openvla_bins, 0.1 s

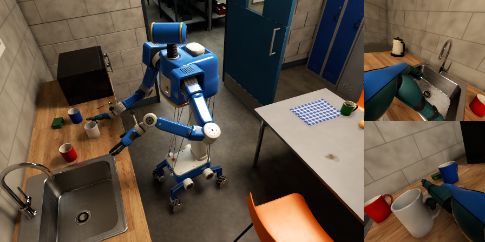R -597 54 1651, -31 88 -35, -92 -20 33, 0, tips 63 96 80, 22 50 71, 5 60 93. L -342 122 1272, -74 36 57, 24 -65 72, 96, tips 15 12 123, 21 -106 124, 4 -106 125. Base. Camera 2034, -7 -75 -65

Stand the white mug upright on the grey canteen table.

127 128 128 128 128 128 0 128 128 128 128 128 128 128 128 128 128 128 128 128 128 128 255 128 128 128 128 128 128 128 128 128 128 128 128
